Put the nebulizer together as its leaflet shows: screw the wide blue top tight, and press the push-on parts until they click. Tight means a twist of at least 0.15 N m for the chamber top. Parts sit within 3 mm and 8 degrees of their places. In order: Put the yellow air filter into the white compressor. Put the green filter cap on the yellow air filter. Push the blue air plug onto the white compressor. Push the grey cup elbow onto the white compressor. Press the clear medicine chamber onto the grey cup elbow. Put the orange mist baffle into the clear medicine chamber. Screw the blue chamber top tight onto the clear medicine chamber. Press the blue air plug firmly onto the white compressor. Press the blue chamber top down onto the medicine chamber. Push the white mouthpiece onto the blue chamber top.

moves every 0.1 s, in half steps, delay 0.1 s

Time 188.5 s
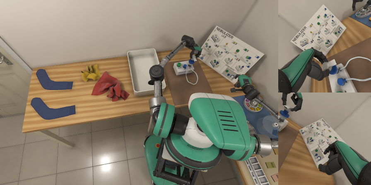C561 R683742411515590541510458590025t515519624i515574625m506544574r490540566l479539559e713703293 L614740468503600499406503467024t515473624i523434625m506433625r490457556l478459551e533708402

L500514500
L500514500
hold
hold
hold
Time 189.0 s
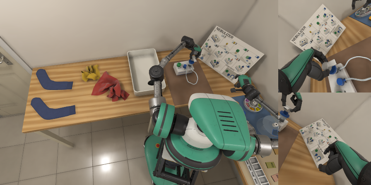C561 R683742411515590541510457590025t515519624i515574625m506544574r490540566l479539559e713703293 L614741468504600500406503467024t515473624i523434625m506433625r490457556l478459551e533709402

L500512502t503472490i498515495m500513494r500500501
L500510500t505458480i497523491m500520490
L500514500t506455478i497525491m499522490
L498518502m499521490
L498524502r500500499
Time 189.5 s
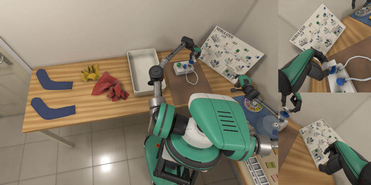C561 R683741410515590541510457590025t515519624i515574625m506544574r490540566l479539559e713703293 L614742467504600500406504467022t515472624i524435625m505434624r490457557l478459551e533710402

L498528502t507456477i496523490
L500534502
L498540502t506455476i496522491m499520491
L501540504
L500542502
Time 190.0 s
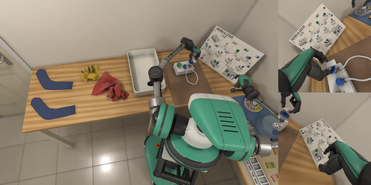C561 R683741410515590541510457590025t515519624i515574625m506544574r490540566l479539559e713703293 L614743467504600501406504467021t514471624i525436625m504434624r490457556l478459551e532711403

L501542504
hold
hold
L501520504t507459480i495521492m501520492
L501502504t504471488i496514495m501514495
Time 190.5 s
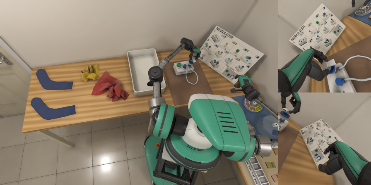C561 R683741410515590541510457590025t515519624i515574625m506544574r490540566l479539559e713703293 L614743467504600501406504467021t514471623i525435625m504433624r490457556l478459551e532711403

L501498506t501490498i499505499m501505499e504488499
L501498504t500500499i501500500m499500500
Lt500501500i501499500m499499500
Li500498499m499498499
L500498500t500501500i500498500m500498500
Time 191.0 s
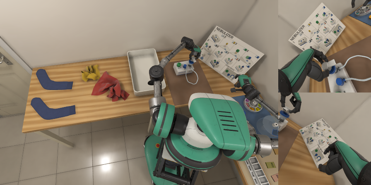C561 R683742411515590541511457590025t515519624i515574625m506544574r490540566l479539559e713703293 L615743468503600500406503467027t514474624i525433625m503431624r490457556l478459551e533709402

L500494500t500505500i500494500m501494500r500501501l500501501
L500480500t501508500i499493500m502493501r500501502l500501504
L498464498m502495500r500502506l500501503
L493444495507500497500t501503500m502499500r500501504l501501506
L482432491515500491500t500500501r500503504
L456430482522500488500t500499501i499500501m501501501r500502503l501501504
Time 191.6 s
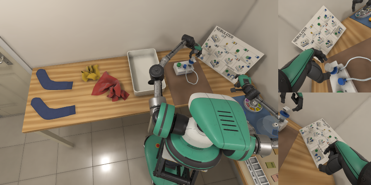C561 R683742411515590541511458590025t515519624i515574625m506544574r490540566l479539559e713703293 L614734467505600503406506467041t515481624i524426625m506425625r490459561l479460556e529706402

L432436473526500485500r500501503l500500502
L416456467526500485500l500500501e377502467
L416476467524500487500
L425494472520500488500r500499501
L438506475515502491500r500499501
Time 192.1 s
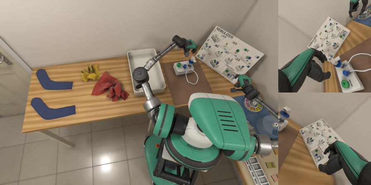C561 R683742411515590541510457590025t515519624i515574625m506544574r490540566l479539559e713703293 L596722461517595525408524470040t515481625i524426626m507426626r490461564l479461559e500708393

L453512481511502492500r500499501
L467512486509500494500
L482510493506500497500
L493504497
hold
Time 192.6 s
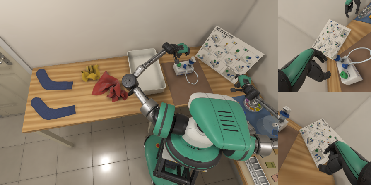C561 R683742411515590541510458590025t515519624i515574625m506544574r490540566l479539559e713703293 L586724458523591534409532473040t515481625i524426626m507426626r490460565l479461559e490711387

hold
hold
hold
hold
hold
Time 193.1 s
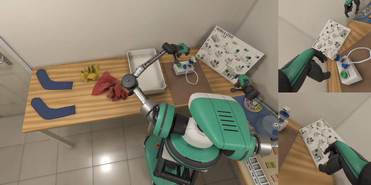C561 R683742411515590541510458590025t515519624i515574625m506544574r490540566l479539559e713703293 L586724458522592533409532473040t515481625i524426626m507426626r490460565l479461559e490711387

hold
hold
hold
hold
hold
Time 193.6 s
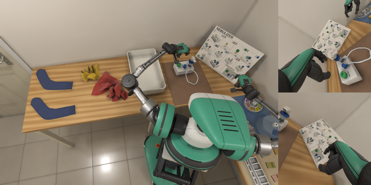C561 R683742411515590541510458590025t515519624i515574625m506544574r490540566l479539559e713703293 L586724458522592533409532473040t515481625i524426626m507426626r490460565l479461559e490711387

done
